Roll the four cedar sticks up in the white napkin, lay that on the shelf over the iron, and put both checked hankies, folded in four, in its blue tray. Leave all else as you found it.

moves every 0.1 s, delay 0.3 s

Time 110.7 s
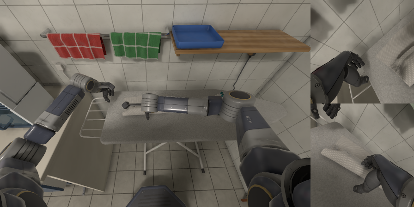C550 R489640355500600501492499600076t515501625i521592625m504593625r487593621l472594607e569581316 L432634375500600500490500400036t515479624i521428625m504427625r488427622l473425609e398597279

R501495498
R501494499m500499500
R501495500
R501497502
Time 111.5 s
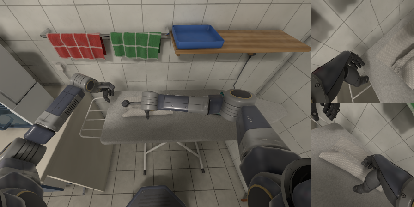C550 R489638355500600500493500600076t515501625i521592625m505592625r487593621l472594607e569579316 L432634375500600500490500400036t515479624i521428625m504427625r488427622l473425609e398597279

R500501509
R500503507
R500506505
R500508503
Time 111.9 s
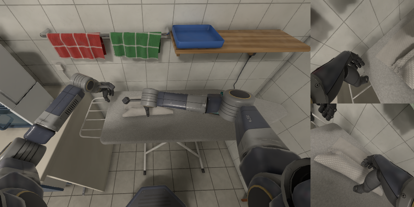C550 R489639360500600500493500600076t515501625i521592625m505592625r487593621l472594607e568580316 L432634375500600500490500400036t515479624i521428625m504427625r488427622l473425609e398597279

R501508502
R501508500
R501507499
R501506499
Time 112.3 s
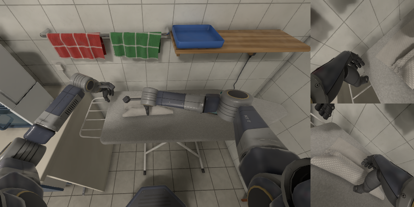C550 R489641362500600500493500600076t515501625i521592625m505592625r487593621l472594607e567580316 L432633375500600500490500400036t515479624i521428625m504427625r488427622l473425609e398597279

R501506499
R500506499
R500506499
hold
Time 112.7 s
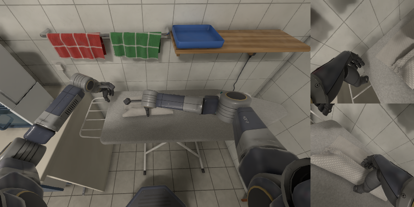C550 R489645363500600500493500600076t515501625i521592625m505592625r487593621l472594607e567582316 L432633375500600500490500400036t515479624i521428625m504427625r488427622l473425609e398597279

hold
R501499499
hold
hold
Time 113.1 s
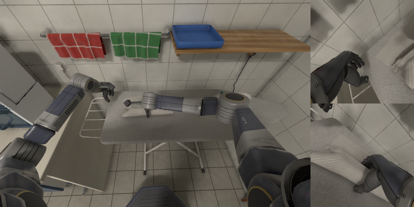C550 R488647363500600500492500600076t515501625i521592625m505592625r487593621l472594607e566583316 L432634375500600500490500400036t515479624i521428625m504427625r488427622l473425609e398597279

hold
Rt500504500i500494500m499495500r500495500l500496502
R501499498
R501499497i500494500m500495500r500495500
Rt500504500i500494500m500495500r500495500l500494501
R501500498i500495500m500495500r500495500
R501500497t500504500i500495500m500495500r500495500l500495500
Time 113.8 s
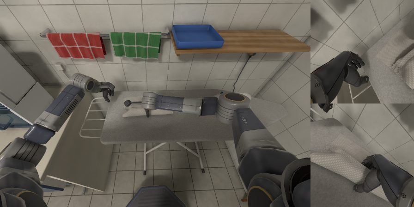C550 R488647362500600500493500600068t515505625i521587625m504588625r487588621l472590609e566583316 L432634375500600500490500400036t515479624i521428625m504427625r488427622l473425609e398597279

Rt500504500i500495500m500495500r500495500l500497499
R501499498i500495500m500495500r500495500l500497500
R501499497t500504500i500495500m500495500r500495500l500495500
Rt500504500i500495500m500495500r500495500l500495500
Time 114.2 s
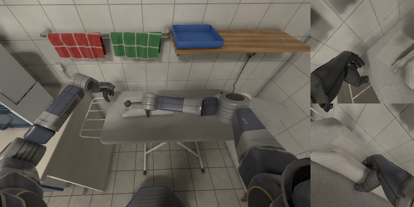C550 R489647362500600500493500600058t515509625i521581625m504582625r487582621l472584610e567583316 L432634375500600500490500400036t515479624i521428625m504427625r488427622l473425609e398597279

Rt500504500i500495500m500495500r500495500l500496500
R500499498t500505500i499500500m500495500r500495500l500495500
Ri500501500m500501500r500501500l500495500
Rt500501500i500499500m500499500r500499500l500495500
